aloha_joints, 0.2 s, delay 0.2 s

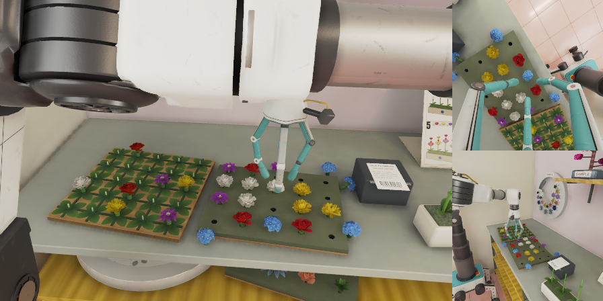R joints 59 88 -74 136 78 -81 -67, 371 -390 164, 0 0 -100, -44 90 0, 46, tips 0 -30 200, 26 15 200, -26 15 200. Torso joints 410. Base. Camera -250 -329 604, 85 7 -52, 9 -100 1
[1.031, 1.531, -1.284, 2.377, 1.359, -1.406, -1.167, 0.26, 0.000, -0.030, 0.200, 0.026, 0.015, 0.200, -0.026, 0.015, 0.200, 0.410, 0.000, 0.000, 0.000]

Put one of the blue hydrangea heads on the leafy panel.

[0.950, 1.490, -1.341, 2.335, 1.247, -1.318, -1.232, 0.27, 0.000, -0.030, 0.200, 0.026, 0.015, 0.200, -0.026, 0.015, 0.200, 0.410, 0.000, 0.000, 0.000]
